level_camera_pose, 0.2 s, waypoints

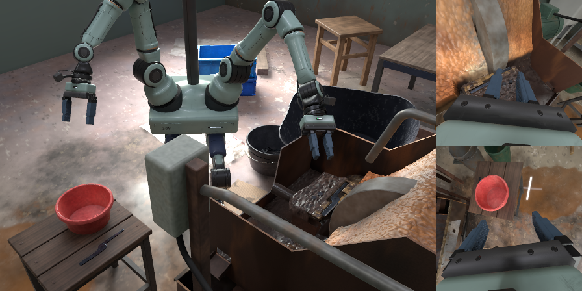R -481 695 1142, -10 84 -53, -91 13 39, 94. L 307 688 930, 5 46 -89, -99 -6 -8, 32. Camera 1007, 0 58 82, 100 0 0
R380674535490584447409513539094 L577672482505546411401494492032

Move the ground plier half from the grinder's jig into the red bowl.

R375678542479587455415507553094 L580676479519558421404495474032
